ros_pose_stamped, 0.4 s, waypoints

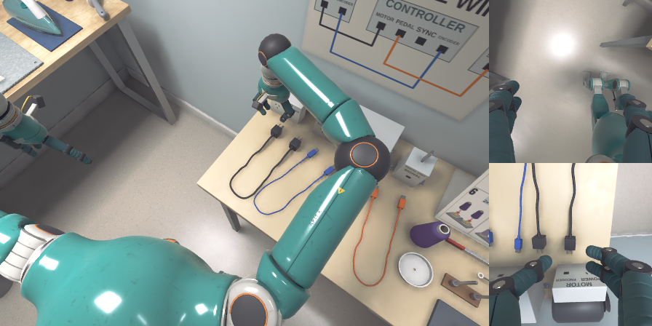R 602 -170 148, 3 -2 -100, 39 92 -1, 44, tips 0 -33 145, 12 28 146, -12 28 146. L 304 318 247, 0 0 -100, 0 -100 0, 126, tips 0 75 145, 12 -74 147, -12 -74 147. Base. Camera 127 -234 807, 40 15 -90, 24 -97 -6
right_pose: {position: {x: 0.6017, y: -0.1698, z: 0.1477}, orientation: {x: 0.198, y: 0.980, z: -0.009, w: 0.018}}
right_gripper: {position: 0.0438}
right_thumb: {thumb_x: 0.0000, thumb_y: -0.0331, thumb_z: 0.1454}
right_index: {index_x: 0.0115, index_y: 0.0278, index_z: 0.1465}
right_middle: {middle_x: -0.0115, middle_y: 0.0278, middle_z: 0.1465}
left_pose: {position: {x: 0.3038, y: 0.3176, z: 0.2470}, orientation: {x: 1.000, y: 0.000, z: 0.000, w: 0.000}}
left_gripper: {position: 0.1261}
left_thumb: {thumb_x: 0.0000, thumb_y: 0.0751, thumb_z: 0.1454}
left_index: {index_x: 0.0115, index_y: -0.0741, index_z: 0.1465}
left_middle: {middle_x: -0.0115, middle_y: -0.0741, middle_z: 0.1465}
base: {forward: 0.0000, left: 0.0000, turn_left: 0.000}

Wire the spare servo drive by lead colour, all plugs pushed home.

right_pose: {position: {x: 0.6159, y: -0.1822, z: 0.0619}, orientation: {x: 0.234, y: 0.972, z: -0.009, w: 0.024}}
right_gripper: {position: 0.0440}
right_thumb: {thumb_x: 0.0000, thumb_y: -0.0313, thumb_z: 0.1460}
right_index: {index_x: 0.0115, index_y: 0.0303, index_z: 0.1470}
right_middle: {middle_x: -0.0115, middle_y: 0.0303, middle_z: 0.1470}
left_pose: {position: {x: 0.3036, y: 0.3177, z: 0.2470}, orientation: {x: 1.000, y: 0.000, z: 0.000, w: 0.000}}
base: {forward: -0.0001, left: 0.0000, turn_left: 0.000}
